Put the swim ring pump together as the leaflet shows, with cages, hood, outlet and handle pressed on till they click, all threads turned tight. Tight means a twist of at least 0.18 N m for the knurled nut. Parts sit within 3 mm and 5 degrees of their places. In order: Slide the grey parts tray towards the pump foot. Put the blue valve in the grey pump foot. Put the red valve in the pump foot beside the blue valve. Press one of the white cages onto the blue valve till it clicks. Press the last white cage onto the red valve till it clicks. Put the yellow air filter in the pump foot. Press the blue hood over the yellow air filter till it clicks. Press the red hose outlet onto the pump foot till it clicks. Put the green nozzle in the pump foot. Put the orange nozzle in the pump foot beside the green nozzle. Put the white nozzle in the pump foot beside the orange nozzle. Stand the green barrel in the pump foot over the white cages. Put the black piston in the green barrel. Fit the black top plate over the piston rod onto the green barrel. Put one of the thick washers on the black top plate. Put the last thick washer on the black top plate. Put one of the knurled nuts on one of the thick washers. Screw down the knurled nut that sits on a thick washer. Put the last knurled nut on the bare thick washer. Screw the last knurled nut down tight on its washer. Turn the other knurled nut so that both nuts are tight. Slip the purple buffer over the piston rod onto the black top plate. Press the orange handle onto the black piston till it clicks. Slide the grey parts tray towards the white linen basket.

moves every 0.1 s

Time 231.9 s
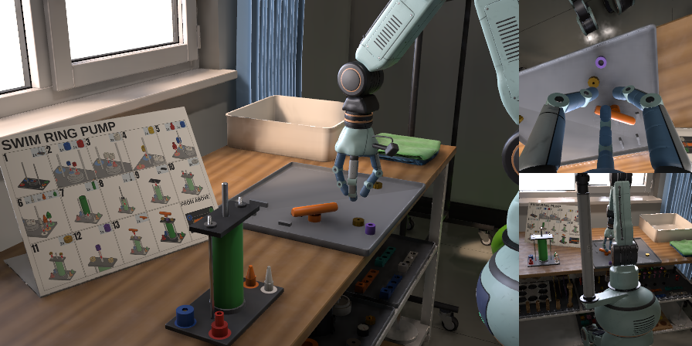C519 R554619566500600499403500478026t500479647i518510647m482511646e598491527

R514527518501504500500
R508526510501503500500
R503520504
R501514501
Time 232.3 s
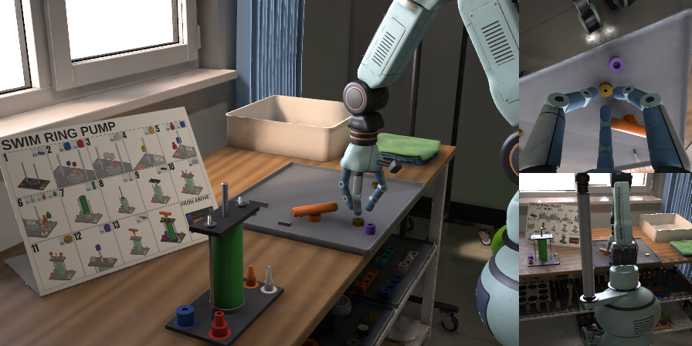C519 R557629570500600500402500481026t500479647i518510647m482511646e592495534

R500507500
hold
hold
R499500500
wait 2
